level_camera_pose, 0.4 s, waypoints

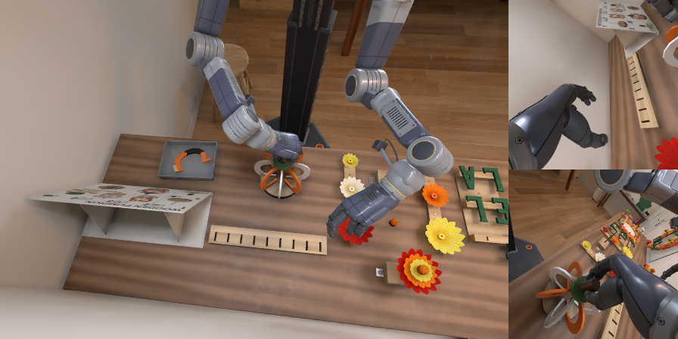R 61 724 392, 0 100 0, 99 0 14, 19, tips 15 29 124, 24 62 125, 6 62 124, -10 43 56, -22 42 51. L 203 666 161, -9 92 -39, 94 21 27, 71, tips 15 -4 124, 24 -90 125, 6 -89 125, -10 -40 66, -21 -39 60. Base. Camera 908, -3 90 43, 100 4 0
R515681348500600500599500514019t500500500i500500500m500500500r500500500l500500500 L551667290491592461594521527071t500500500i500500500m500500500r500500500l500500500 B500500500

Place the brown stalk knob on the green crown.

R515682348500600499600500501003t503522493i497487496m500493498l501499500
